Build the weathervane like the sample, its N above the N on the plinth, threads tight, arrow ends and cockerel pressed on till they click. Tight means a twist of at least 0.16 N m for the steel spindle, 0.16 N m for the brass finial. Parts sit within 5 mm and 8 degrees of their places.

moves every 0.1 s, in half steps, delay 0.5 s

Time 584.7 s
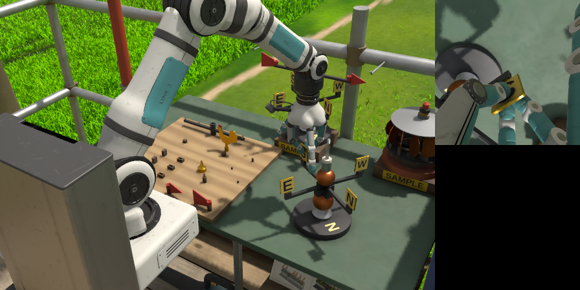C533 R552681524500600500594500534004t500491646i598468641m507508648r493508648l406470643e486562468

Ri506498495l488496492
Ri510497492l488496492
Rt500499501i509497492m501501500r499502500l491497493
Ri508497493l493497494
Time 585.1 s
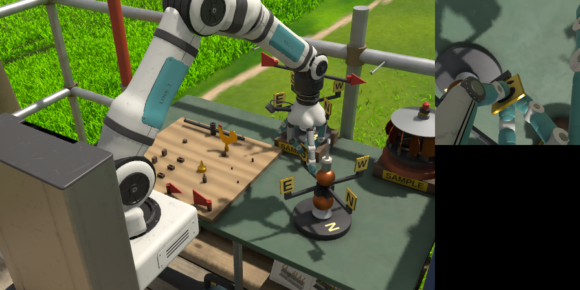C533 R552681524500600500594500534007t500490646i598468641m508509647r492509648l406470643e486562468

Ri505498495r501500500l495498495
Ri503499497
hold
Rl499500499
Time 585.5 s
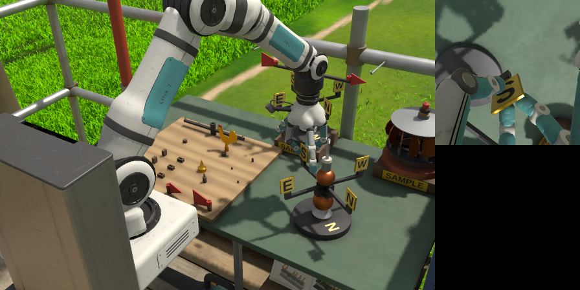C533 R552681524500600500594500534020t500482646i604466637m510514646r489514647l395466636e486562468

hold
R500492498t500498500m501502500r498502500
R500478498t500494500m504505500r496505500
R500466498t500492500m505506500r495506500
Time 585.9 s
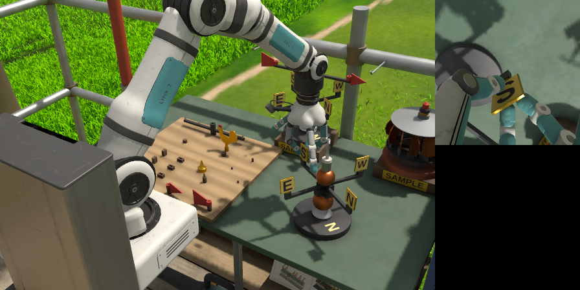C533 R552681524500600500594500534020t500482647i612463629m511514646r490515647l388464629e486562468

R497460496
R496460501
R490468510500498500500
R479478529500494500500m500501500
R461482551500490500500
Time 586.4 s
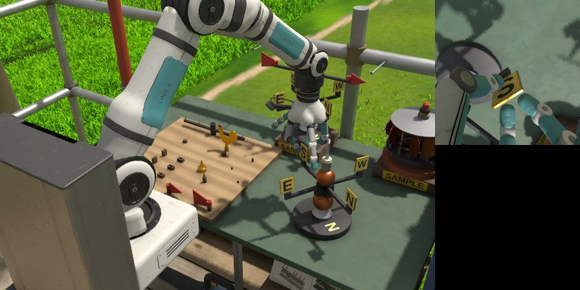C533 R552679524500600500594500534027t500478647i612463629m512517646r487517647l388464629e485562467

R445482571500486500500
R436482585500482500500
R430488594500480500500
R428492597500482500500
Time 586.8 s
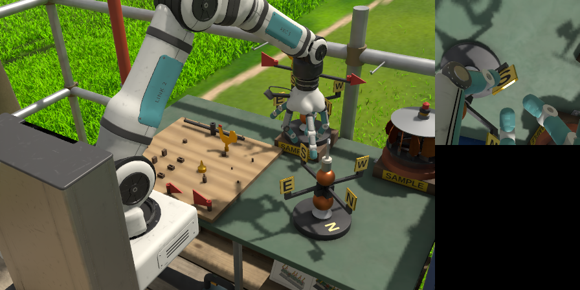C533 R550671526500600500594500535036t500474647i612463629m515521646r485521647l388464629e482559466

R428494595500482500500
R428498595502480502500
R430504596502480502500
R430508596500480500500
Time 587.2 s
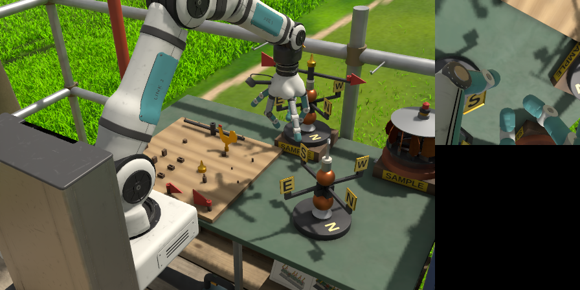C533 R538668542500600500589500546036t500474647i612463629m515521646r484521647l388464629e478560471

R430512594500482500500
R430518594502482502500
R431526592502482502500
R433536589502482500500
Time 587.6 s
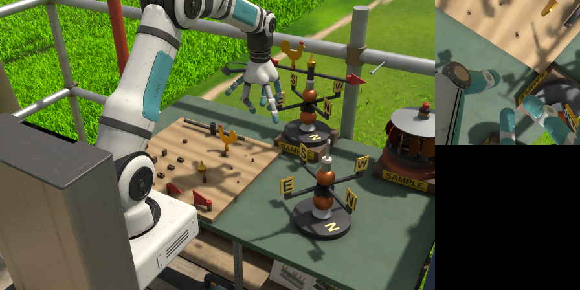C533 R520667567500600500580500560036t500474647i612463629m515521646r484521647l388464629e473565484

R436544587502482500500
R439556582502482500500
R447570570502484502500
R456582556502488502500
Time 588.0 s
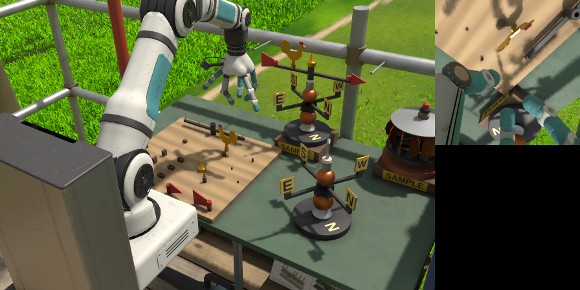C533 R505671588500600499571500570036t500474647i612463629m515521646r484521647l388464629e469576497

R469582539502492500500
R482572520
R493558507502498500500
R498540500
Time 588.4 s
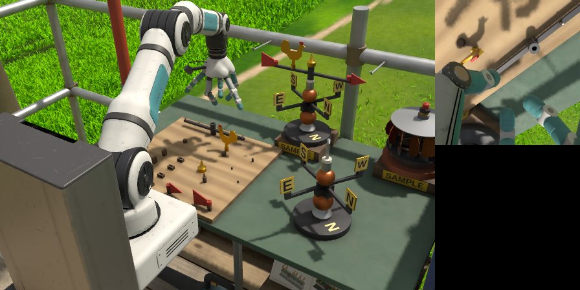C533 R492682604501600499562500578036t500474647i612463629m515521646r484521647l388464629e465589507

R500524498
hold
hold
hold
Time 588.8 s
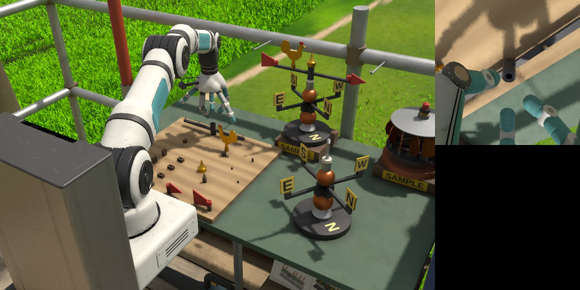C533 R486698612500600499558500581036t500474647i612463629m515521646r484521647l388464629e463606515

hold
hold
hold
R500498492
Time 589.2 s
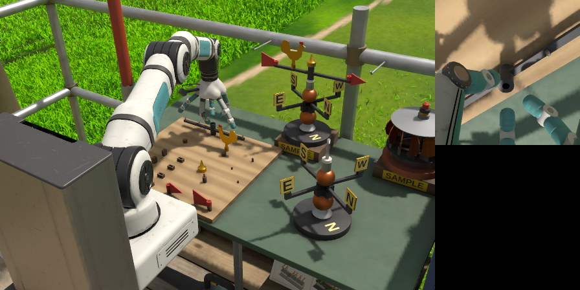C533 R486703613500600500558500582036t500474647i612463629m515521646r484521647l388464629e463610517

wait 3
R501508494
R499518494
R499526494
R499526496
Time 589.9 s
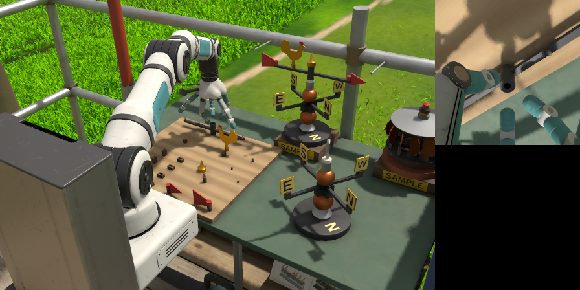C533 R486703613500600500558500582036t500474647i612463629m515521646r484521647l388464629e463609516

R501522496
R501514496
hold
R499500496
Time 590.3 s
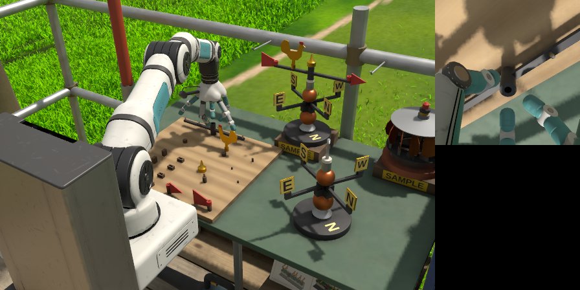C533 R486707612500600500558500582036t500474647i612463629m515521646r484521647l388464629e463611517

hold
hold
Rt500502500m499499500r501498500
Rt500506500m497496500r503496500
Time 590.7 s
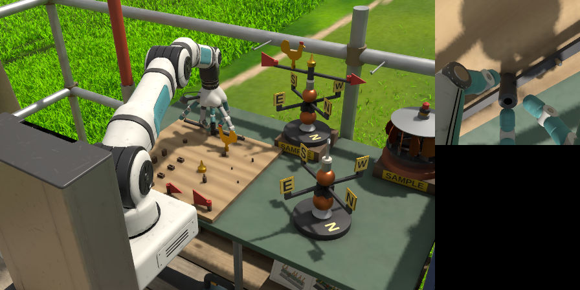C533 R486711612500600500558500582036t500474647i612463629m515521646r484521647l388464629e464614517

hold
Rt500506500m497496500r504496500
Rt500506500m497496500r504495500
Rt500506500m497496500
Rt500506500m497496500r503495500
Rt500502500m497496500r504495500
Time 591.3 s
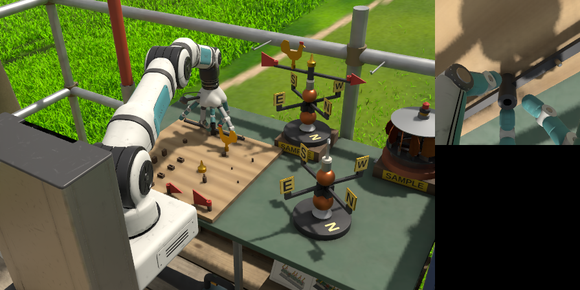C533 R486711613500600500558500582031t500477647i612463629m514519647r486519647l388464629e463614517

Rt500502499m499499500r501498499
Rt500508495i499500501m497496497r503495496l500500501
Rt500513493i496501504m495493495r505492494l502500502
Rt500516491i494502505m493490493r507490493l506502505
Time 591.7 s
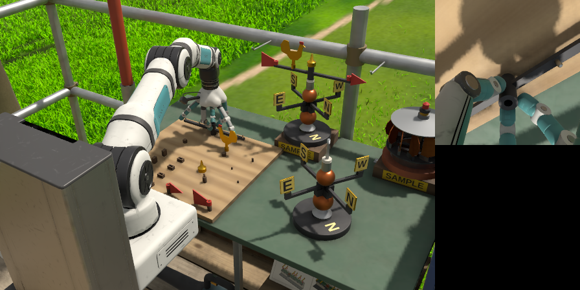C533 R486711613500600500558500582019t500484647i612463629m511515647r490514647l388464629e463614517

Rt500515492i494502505m494490494l506502505
Rt500514492i494502505l506502505
Ri494502505l506502505
Ri494502504l506502505
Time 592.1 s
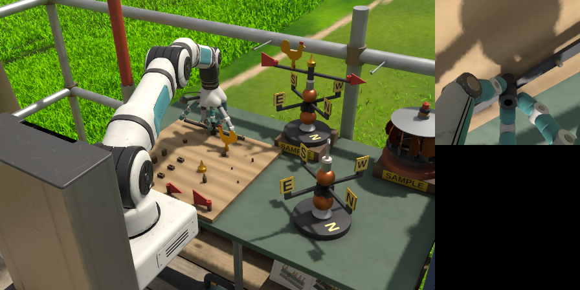C533 R486711613500600500558500582016t500485647i612463629m509514647r491513647l387463629e463614517

Ri494502504m495489494l506502504
R499494494i494502504l506502504
R499480494i493502504l507502504
R501464494i493502504l507502504
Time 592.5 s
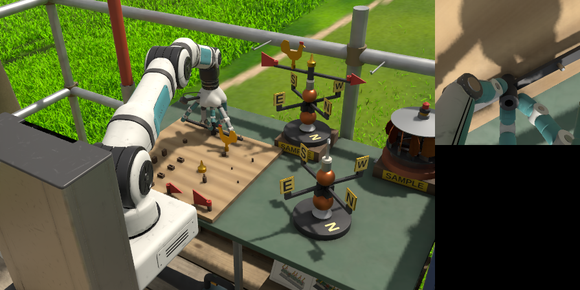C533 R486711612500600500558500582014t500486647i604466636m509514647r491512646l395466636e463614517

R507446486i494502503l507502504
R515428474i495502503m495489493l506502503
R528420449
R542420428
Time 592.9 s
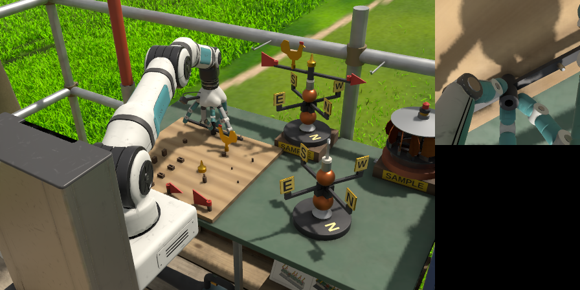C533 R486710612500600500558500582014t500486647i598468641m509514647r491512646l401468640e463613517

R550424416
R553428411
R555434409
R559438408
